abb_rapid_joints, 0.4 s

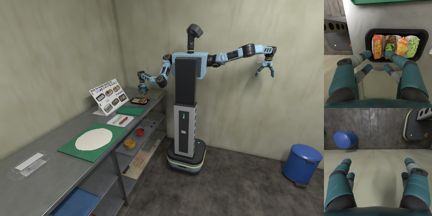R joints 47 124 -62 85 -66 83 55, 213 -672 1133, 0 0 -100, 0 100 0, 112, tips 19 -66 131, 19 66 131, -19 66 131, -19 -66 131. L joints -56 -8 80 125 -126 98 27, -36 505 926, 0 0 -100, 0 100 0, 27, tips 19 22 131, 19 -22 131, -19 -21 131, -19 21 131. Torso joints 791. Base. Camera -1490 -344 1576, 82 35 -45, 37 -93 -5
T_ROB_R: MoveAbsJ [47.0,124.4,-62.2,85.1,-66.4,83.0,55.1], vmax, fine, tool0;
T_ROB_R: g_MoveTo 111.7;
T_ROB_R: Set_thumb [18.6,-65.9,131.2];
T_ROB_R: Set_index [18.6,65.7,131.2];
T_ROB_R: Set_middle [-18.6,65.7,131.2];
T_ROB_R: Set_ring [-18.6,-65.7,131.2];
T_ROB_L: MoveAbsJ [-55.6,-8.1,80.0,124.9,-126.3,97.8,27.5], vmax, fine, tool0;
T_ROB_L: g_MoveTo 27.2;
T_ROB_L: Set_thumb [18.5,21.9,131.0];
T_ROB_L: Set_index [18.6,-21.5,131.0];
T_ROB_L: Set_middle [-18.6,-21.5,131.1];
T_ROB_L: Set_ring [-18.6,21.4,130.9];
Set_torso [791.4];
Set_base [0.0,0.0,0.0];

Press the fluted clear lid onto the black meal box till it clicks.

T_ROB_R: MoveAbsJ [47.1,124.6,-62.4,85.2,-66.3,82.9,55.0], vmax, fine, tool0;
T_ROB_L: MoveAbsJ [-55.6,-8.1,80.1,124.8,-126.2,97.7,27.3], vmax, fine, tool0;
T_ROB_L: g_MoveTo 27.3;
T_ROB_L: Set_thumb [18.5,21.9,130.9];
T_ROB_L: Set_index [18.6,-21.6,130.9];
T_ROB_L: Set_middle [-18.6,-21.2,131.0];
T_ROB_L: Set_ring [-18.6,21.1,130.8];
Set_base [-14.3,2.9,0.2];
